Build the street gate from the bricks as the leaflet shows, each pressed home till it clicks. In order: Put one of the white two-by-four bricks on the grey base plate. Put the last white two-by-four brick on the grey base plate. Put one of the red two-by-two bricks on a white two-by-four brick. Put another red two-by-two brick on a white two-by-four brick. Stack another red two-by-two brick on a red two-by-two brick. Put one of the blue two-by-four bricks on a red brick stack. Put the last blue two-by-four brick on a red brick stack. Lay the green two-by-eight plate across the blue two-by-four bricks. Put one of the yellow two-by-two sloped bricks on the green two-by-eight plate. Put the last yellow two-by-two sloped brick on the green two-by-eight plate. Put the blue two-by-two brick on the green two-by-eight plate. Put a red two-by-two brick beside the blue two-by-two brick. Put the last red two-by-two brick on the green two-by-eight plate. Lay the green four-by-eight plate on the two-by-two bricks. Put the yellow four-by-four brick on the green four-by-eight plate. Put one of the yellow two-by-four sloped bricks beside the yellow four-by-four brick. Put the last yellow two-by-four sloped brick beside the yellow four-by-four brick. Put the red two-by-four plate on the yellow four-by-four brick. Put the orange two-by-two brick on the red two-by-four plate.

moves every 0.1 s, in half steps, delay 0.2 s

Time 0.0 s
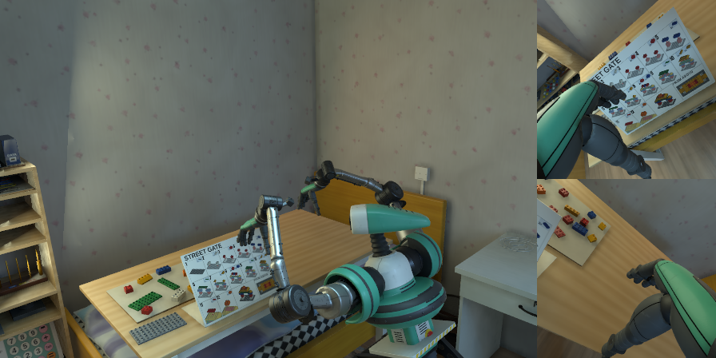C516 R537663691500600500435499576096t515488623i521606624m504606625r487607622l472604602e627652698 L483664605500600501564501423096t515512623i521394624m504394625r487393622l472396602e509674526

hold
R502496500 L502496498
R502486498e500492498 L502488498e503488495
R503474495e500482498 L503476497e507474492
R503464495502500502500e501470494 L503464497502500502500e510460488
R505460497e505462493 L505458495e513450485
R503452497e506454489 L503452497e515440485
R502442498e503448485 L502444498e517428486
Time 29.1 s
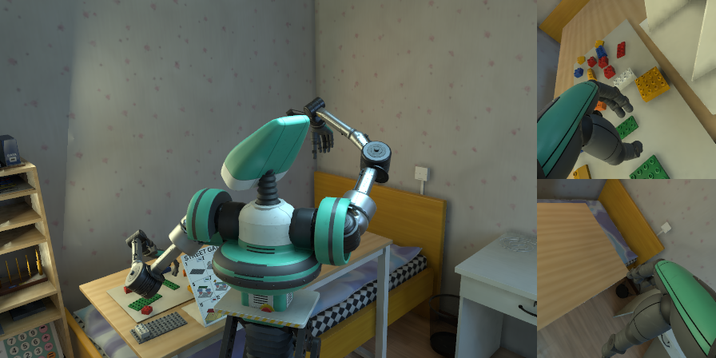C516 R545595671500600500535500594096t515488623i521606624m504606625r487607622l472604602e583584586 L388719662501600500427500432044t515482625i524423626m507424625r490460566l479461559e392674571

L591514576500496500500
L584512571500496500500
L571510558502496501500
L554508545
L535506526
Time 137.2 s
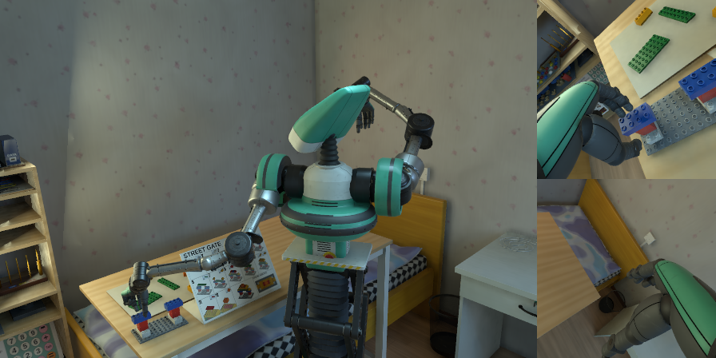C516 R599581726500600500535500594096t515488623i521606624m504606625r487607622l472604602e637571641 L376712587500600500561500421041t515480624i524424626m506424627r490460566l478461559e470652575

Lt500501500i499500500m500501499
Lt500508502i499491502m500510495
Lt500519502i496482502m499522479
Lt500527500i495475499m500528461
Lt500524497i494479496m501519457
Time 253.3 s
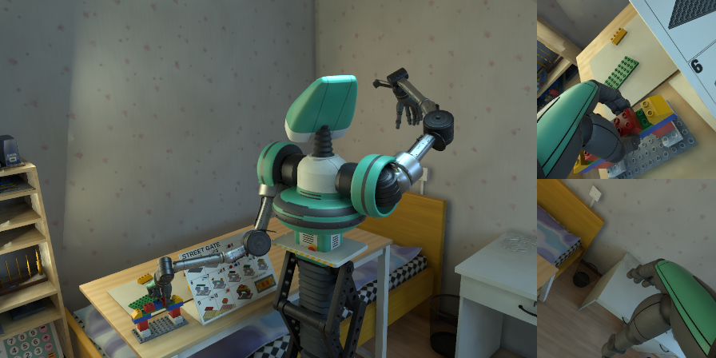C516 R637573692500600500569500572096t515488623i521606624m504606625r487607622l472604602e637563599 L392719607498600502557503418026t516472623i523432625m507432624r490458556l478458551e482663610

L502518499
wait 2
L502508500t501485496i500507498m499507498
L502502500t500499500i500501500m500501500
L500502500t500501500i500499500m500499500
L500502500t500501500i500499500m500499500
Lt500501500i500498500m500498500
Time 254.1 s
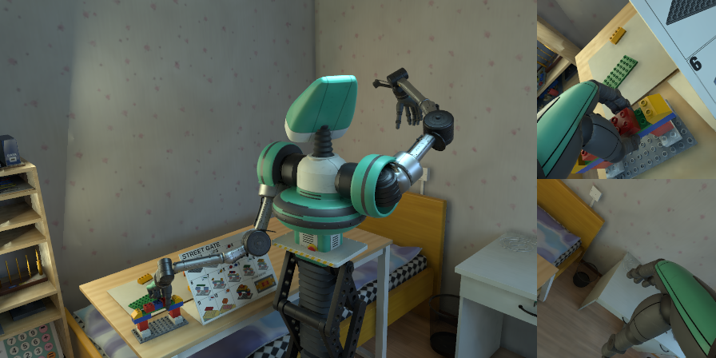C516 R637573692500600500569500572096t515488623i521606624m504606625r487607622l472604602e637563599 L391719607498600502557503418028t516474624i523431625m507431624r490458556l478458551e482663610

L502500500t500502500i500497500m500497500
Lt500507500i500494500m500494500r500500503l500501503
Lm500495501r500501504
Lt499505500i500498500r501503505l501502506
L500488500r500501505l500501504
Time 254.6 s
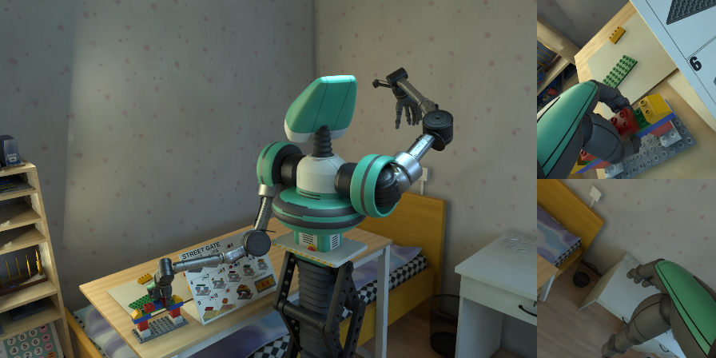C516 R637573692500600500569500572096t515488623i521606624m504606625r487607622l472604602e637563599 L392719607499600502557502418041t516480624i523425625m507425624r490458559l478459553e482663610

L500468500m499500500r500500504l500500503
L500446500r500499503l500500502
L500430500r500500502
L500438500r500500502
L500466498l501500501
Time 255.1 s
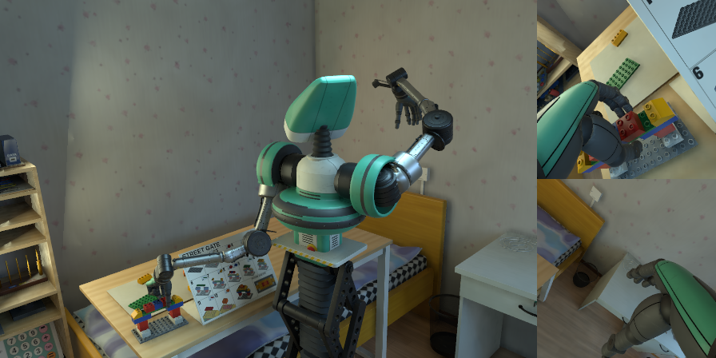C516 R637573692500600500569500572096t515488623i521606624m504606625r487607622l472604602e637563599 L392712607499600502557502418043t515482624i523425625m506424625r490459564l478460558e483662608

L500492500500500500500r500500501
hold
Ll500501501
Li500499500
Lt500503501i500495501m500504498
Lt500512502i498485502m499519488
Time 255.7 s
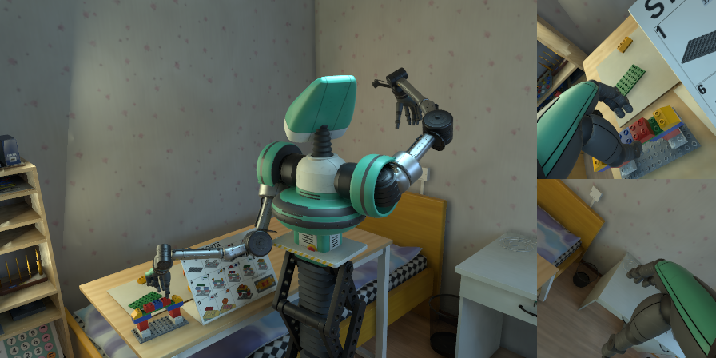C516 R637573692500600500569500572096t515488623i521606624m504606625r487607622l472604602e637563599 L392706607498600502556502417043t515482624i523424625m506424625r490460566l479461560e484662607

Lt500521501i495478501m499527471
Lt501524499i494480499m500526457
Lt500518497i494485496m501512466
Lm501504480
hold
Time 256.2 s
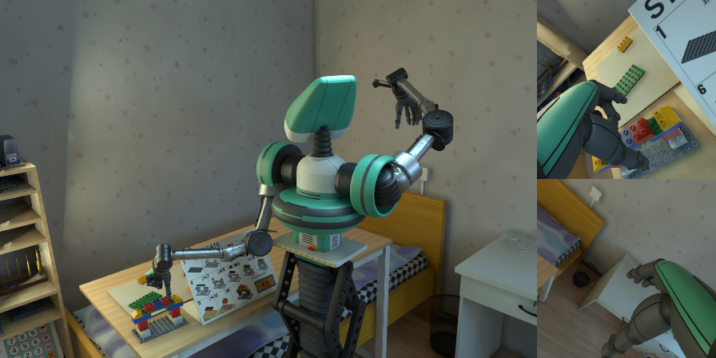C516 R637573692500600500569500572096t515488623i521606624m504606625r487607622l472604602e637563599 L392706607498600502556502417067t515509624i517399625m506456582r490460566l479461560e484662607

Lm500501497
Lt500501500
hold
hold
hold
L486494517500498500500t500497501i499502501
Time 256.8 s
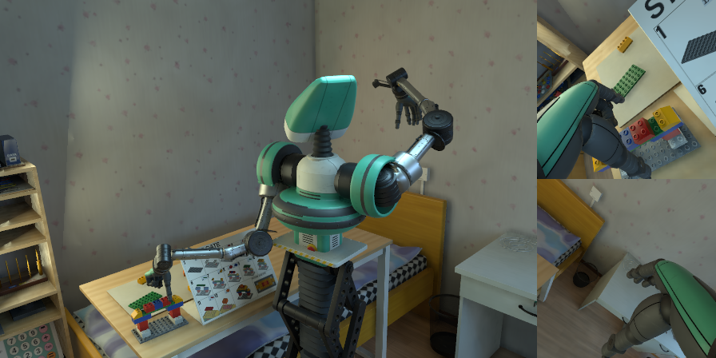C516 R637573692500600500569500572096t515488623i521606624m504606625r487607622l472604602e637563599 L392706607498600502556502417070t515512623i515398625m506457575r490460566l479461560e484662607

L471488536500494500500t500492501i500508500e477506525
L452482560500490500500t500489501i500511500e464508545
L444480577500486500500t500488500i500509498e461506552
L442474595498486500500t500493500i500504499e463502551
L452474606498484500500t500496500i500501499e471504551
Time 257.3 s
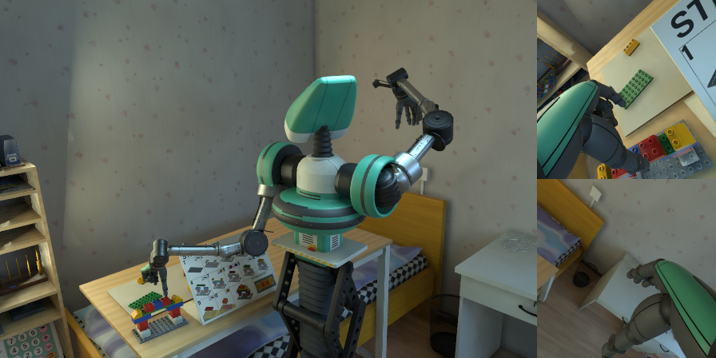C516 R637573692500600500569500572096t515488623i521606624m504606625r487607622l472604602e636563599 L382703619499600502562503422051t515499624i515411625m506457575r490460566l479461560e477663614

L470474614500484502500t498497499e487512554
L490476617500484502500t497498499e505516557
L510478620500484502500e519520556
L523482619500484500500e526522562
L531484617500486500500t501500500e532522572
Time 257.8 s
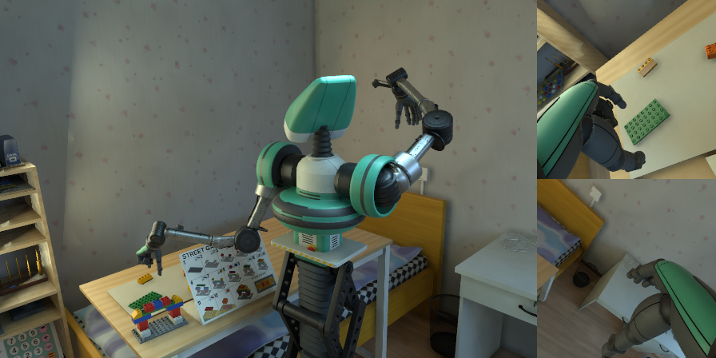C516 R637573692500600500569500572096t515488623i521606624m504606625r487607622l472604602e637563599 L376697645498600501571502430047t513496623i515411624m506457575r490460566l479461560e474666627

L533484617500486500500e532518572
L531484610500486500500e530512563
L527486599500486500500t501500500
L522490577500490500500
L517492558500492500500
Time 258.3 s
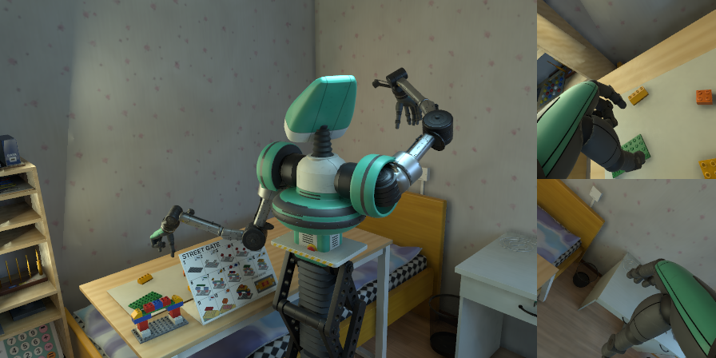C516 R637573692500600500569500572096t515488623i521606624m504606625r487607622l472604602e637563599 L382694673498600501579502439047t513496623i515411624m506457575r490460566l479461560e481670643

L509496531
hold
L500500500
hold
hold
B498499500
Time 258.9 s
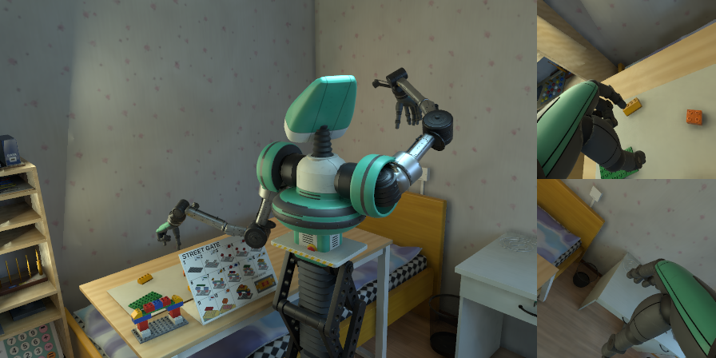C516 R637573692500600500569500572096t515488623i521606624m504606625r487607622l472604602e637563599 L384693681498600501581502442047t514495623i515411624m506457575r490460566l479461560e482670647

B493496500
B485492500
B477488500
B469483500
B462479500
B455476499
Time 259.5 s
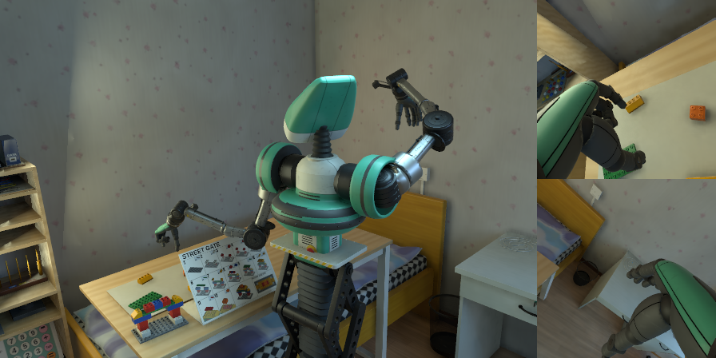C516 R635574686500600500569500572096t515488623i521606624m504606625r487607622l472604602e634563590 L383693675498600501581502442047t514495623i515411624m506457575r490460566l479461560e480670638

B451474499
B448472499
B446471500
B445471500
B446471500
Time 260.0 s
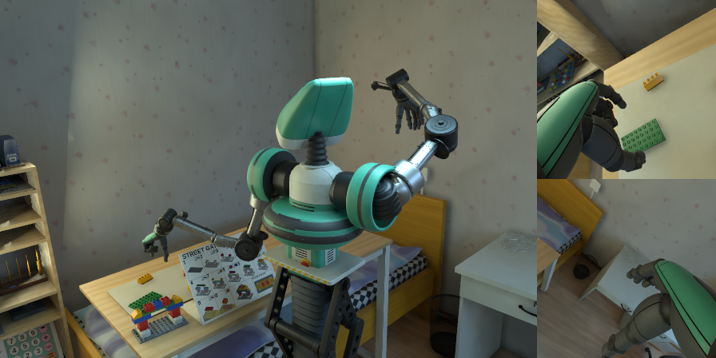C516 R628573659500600500569500572096t515488623i521606624m504606625r487607622l472604602e626563563 L375693649498600501581502442047t514495623i515411624m506457575r490460566l479461560e472670612

B448472499
B450474499
B455476499
B461479500
B468482500
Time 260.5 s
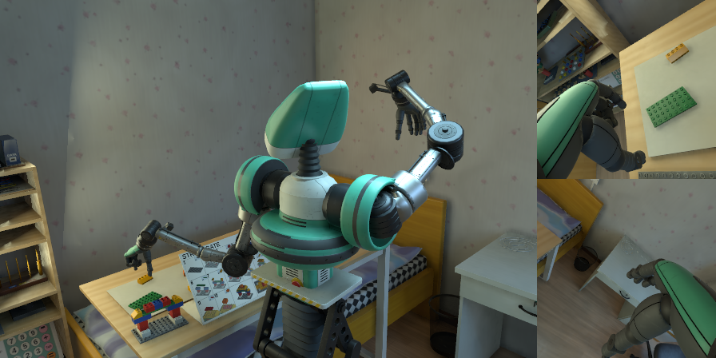C516 R619573627500600500569499572096t515488623i521606624m504606625r487607622l472604602e618563535 L366693618498600501581502442047t514495623i515411624m506457575r490460566l479461560e464670584

B474487500
B483491500
B491495500
hold
hold
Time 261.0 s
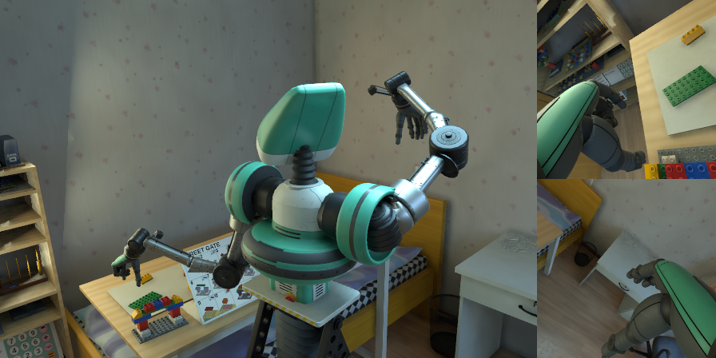C516 R615573614500600501569499572096t515488623i521606624m504606625r487607622l472604602e615563522 L363693605498600502581502442047t514495623i515411624m506457575r490460566l479461560e461670572

hold
hold
hold
L497512512
L498526533
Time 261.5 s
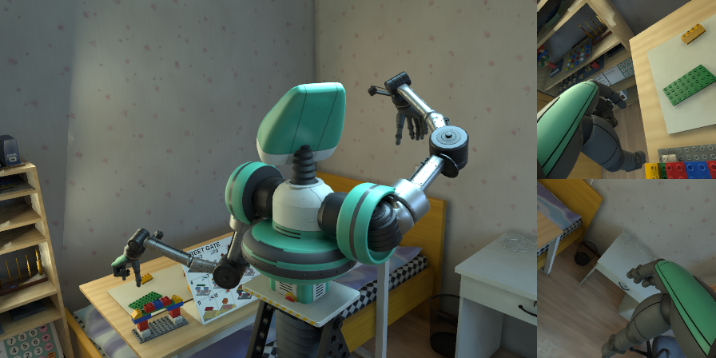C516 R615573616500600500569500572096t515488623i521606624m504606625r487607622l472604602e615563522 L363693606498600501581502442047t514495623i515411624m506457575r490460566l479461560e461670572

L500542560
L499554574
L499564584499500498500
L498568588
L497568590
